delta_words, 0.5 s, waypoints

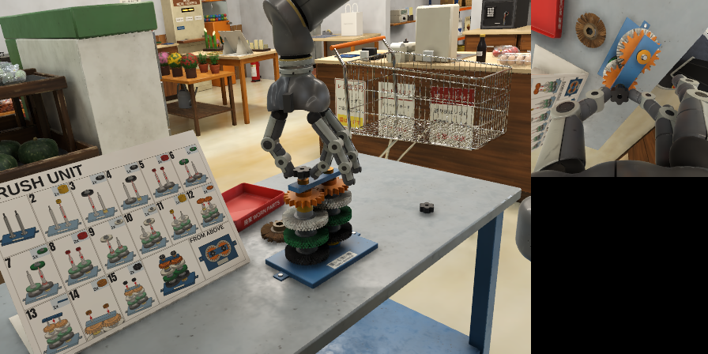R 43 300 834, 0 100 0, 94 0 -34, 28, tips 0 -26 176, 30 96 176, 0 25 178, -30 94 176. Base. Camera 1306, -3 35 94, 100 9 0

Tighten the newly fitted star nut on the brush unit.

R near 1 ccw 1 open 9t500495500i500500500m500506500r500501500 B500500500
